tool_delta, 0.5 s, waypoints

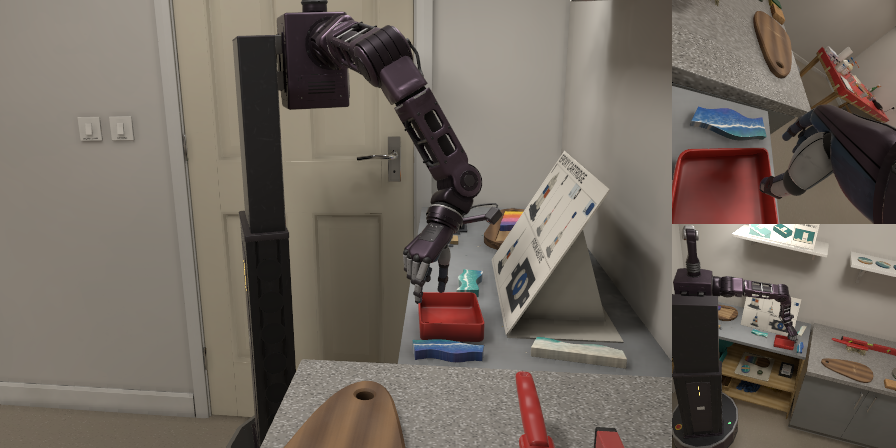R 151 396 1014, -2 100 -1, -70 -2 -71, 35, tips 12 7 105, 13 73 106, 6 37 62, -8 34 56, -18 33 50. Base. Camera 1330, -1 26 97, 100 3 0

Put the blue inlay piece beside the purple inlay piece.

R560541506502502469501t500500500i500500500m500500500l500500500 B500500500
